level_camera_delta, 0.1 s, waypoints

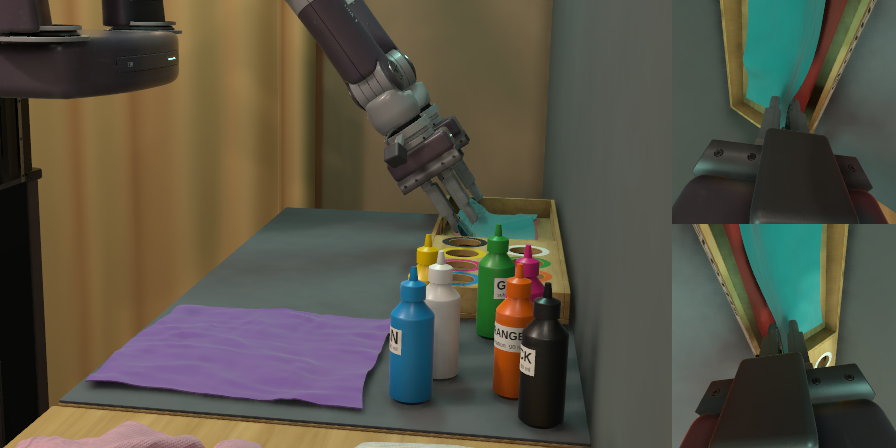R 181 289 1384, 56 82 -9, 81 -57 -15, 14. L 210 288 1541, 56 82 -10, -81 57 15, 14. Base. Camera 337, 0 21 98, 100 -1 0

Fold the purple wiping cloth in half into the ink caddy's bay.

R496494500500500500500 L496493500500500500500 B500500500
